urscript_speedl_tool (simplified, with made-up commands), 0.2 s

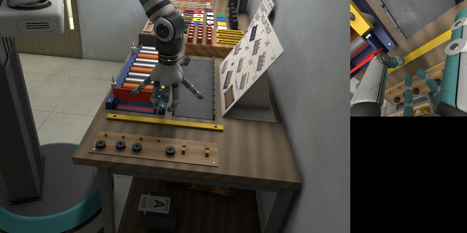R 1 545 869, 0 100 1, -5 1 -100, 36, tips 0 -26 146, 113 -37 129, 16 21 146, -16 21 147, -109 -35 133. Base. Camera 1425, 3 56 83, 100 -6 0

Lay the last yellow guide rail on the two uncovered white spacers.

speedl(in_tool([0.000, 0.031, 0.112, 0.01, -0.01, 0.16]), a=5)
rq_move(196)
set_thumb([0.000, 0.000, 0.000])
set_index([0.000, 0.000, 0.000])
set_middle([0.000, 0.000, 0.000])
set_ring([0.000, 0.000, 0.000])
set_little([0.000, 0.000, 0.000])
set_base([0.000, 0.000, 0.00])
